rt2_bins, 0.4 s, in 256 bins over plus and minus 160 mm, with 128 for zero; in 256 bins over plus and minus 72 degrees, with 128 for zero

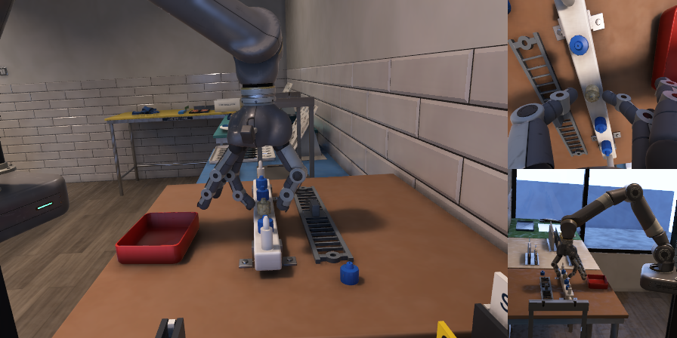R 578 213 70, 0 0 -100, -100 -9 0, 41, tips 0 -37 175, 30 107 171, 0 27 176, -30 107 170. Camera 799 -387 296, -35 90 -25, 93 35 -5

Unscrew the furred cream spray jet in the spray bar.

0 128 128 128 128 128 128 194 128 134 128 128 128 128 128 126 130 128 128 128
